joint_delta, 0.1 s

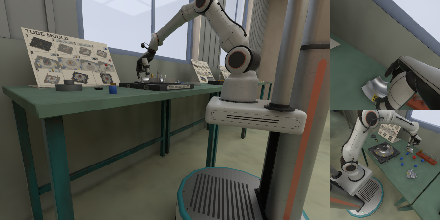R joints 28 30 81 -5 37 -17, 732 -322 883, 0 0 -100, 91 -41 0, 52, tips 21 16 177, 22 117 178, 9 62 105, -14 57 94, -30 56 85. Torso joints 378. Base. Camera 135 793 888, 33 -92 -21, -94 -34 3

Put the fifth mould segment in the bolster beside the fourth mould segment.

R500504499501498500499t500502500i500499500m500500500r500500500l500500500
